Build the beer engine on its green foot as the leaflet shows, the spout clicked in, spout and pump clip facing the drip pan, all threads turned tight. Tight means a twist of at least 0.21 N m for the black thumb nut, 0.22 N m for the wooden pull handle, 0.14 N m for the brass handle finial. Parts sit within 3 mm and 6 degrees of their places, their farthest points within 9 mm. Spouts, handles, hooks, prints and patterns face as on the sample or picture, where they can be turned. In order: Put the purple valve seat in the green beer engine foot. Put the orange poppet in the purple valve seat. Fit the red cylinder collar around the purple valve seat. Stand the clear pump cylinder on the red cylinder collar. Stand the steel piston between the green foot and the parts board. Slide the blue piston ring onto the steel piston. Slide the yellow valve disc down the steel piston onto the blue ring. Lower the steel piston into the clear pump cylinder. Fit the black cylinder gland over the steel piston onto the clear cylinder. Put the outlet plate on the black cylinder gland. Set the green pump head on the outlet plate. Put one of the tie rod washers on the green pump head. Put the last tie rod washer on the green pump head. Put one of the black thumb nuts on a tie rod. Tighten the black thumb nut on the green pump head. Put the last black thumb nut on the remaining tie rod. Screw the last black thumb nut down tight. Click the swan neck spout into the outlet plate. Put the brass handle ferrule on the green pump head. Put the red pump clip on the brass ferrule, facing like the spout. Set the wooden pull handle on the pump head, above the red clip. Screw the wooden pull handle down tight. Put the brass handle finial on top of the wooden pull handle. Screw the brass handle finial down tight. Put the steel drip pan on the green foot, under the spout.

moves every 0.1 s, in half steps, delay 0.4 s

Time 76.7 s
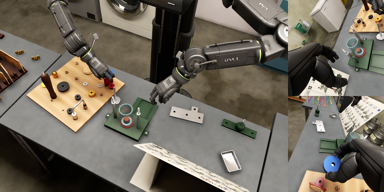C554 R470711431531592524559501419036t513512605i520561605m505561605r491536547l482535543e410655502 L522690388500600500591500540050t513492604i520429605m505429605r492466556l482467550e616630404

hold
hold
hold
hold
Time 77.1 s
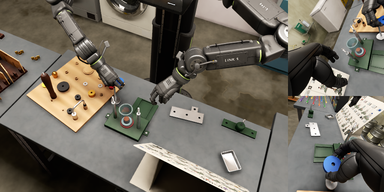C554 R478714425532592522556500417036t513512605i520561605m505561605r491536547l482535543e413659497 L522690388500600500591500540050t513492604i520429605m505429605r492466556l482467550e616630404

hold
R499500504
hold
hold
R499498502
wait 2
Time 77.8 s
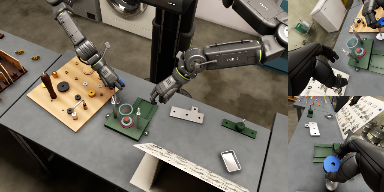C554 R478714425532592521556500417036t513512605i520561605m505561605r491536547l482535543e413659497 L522690388500600500591500540050t513492604i520429605m505429605r492466556l482467550e616630404

R497498501500508500500
R496498501500518500500
R494496500500530500500
R492494499500540500500
R490494499500544500500
R490496499498546499500
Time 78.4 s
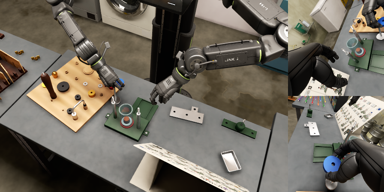C554 R477714425533592520552500415036t513512605i520561605m505561605r491536547l482535543e413659498 L522690388500600500591500540050t513492604i520429605m505429605r492466556l482467550e616630404

R490496499498548499500
R490496499500548500500
R492498499500548500500
R492500499500548500500
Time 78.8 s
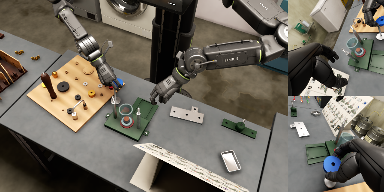C554 R476714424536592513533500406036t513512605i520561605m505561605r491536547l482535543e412659502 L522690388500600500591500540050t513492604i520429605m505429605r492466556l482467550e616630404

R492502499498550499500
R490502499498548499500
R490502499500548500500
R492504499500546500500
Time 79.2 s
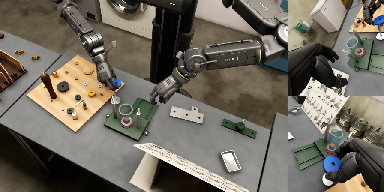C554 R474713423539592501501500400036t513512605i520561605m505561605r491536547l482535543e415664509 L522690388500600500591500540050t513492604i520429605m505429605r492466556l482467550e616630404

R494502500500538500500
R494502500499530502500
R496500501499518502500
hold
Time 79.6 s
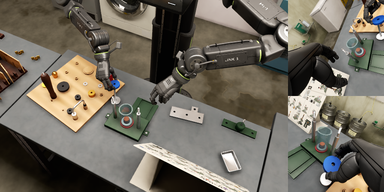C554 R472714422538592490473500404036t513512605i520561605m505561605r491536547l482535543e420671513 L522690388500600500591500540050t513492604i520429605m505429605r492466556l482467550e616630404

hold
hold
R502502501503500505500
R504504501505500510500
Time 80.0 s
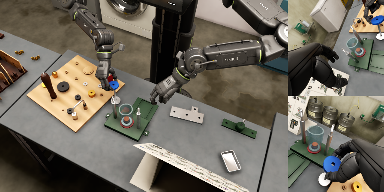C554 R471714422536592485460500408036t513512605i520561605m505561605r491536547l482535543e423674514 L522690388500600500591500540050t513492604i520429605m505429605r492466556l482467550e616630404

R504506499506500508500
R504508501
R501508503
R501510503
R499512502
